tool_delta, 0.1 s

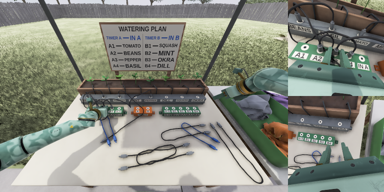R 424 377 398, -16 87 46, 94 -1 35, 34. L -277 510 434, -1 53 85, 100 1 1, 25. Base. Head 0 43. Camera 573, 0 68 73, 100 0 0

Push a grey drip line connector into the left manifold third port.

R490491500506489488500 L499499494500500500508 B500500500
